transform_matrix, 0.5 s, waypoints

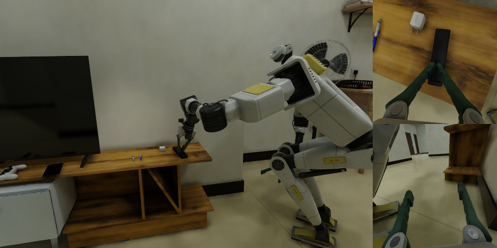R 311 -137 223, 32 94 -12, 95 -31 8, 124. L 740 352 504, 40 -8 -91, -56 -81 -18, 0. Camera -11 1404 988, 54 -81 -24, -83 -55 -3
right matrix: -0.040 0.945 0.323 0.311 0.142 -0.315 0.938 -0.137 0.989 0.084 -0.122 0.223; gripper: 0.124
left matrix: 0.722 -0.563 0.403 0.740 -0.584 -0.808 -0.082 0.352 0.372 -0.176 -0.911 0.504; gripper: 0.000

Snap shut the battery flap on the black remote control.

left matrix: 0.722 -0.563 0.401 0.740 -0.584 -0.808 -0.082 0.352 0.370 -0.175 -0.912 0.494
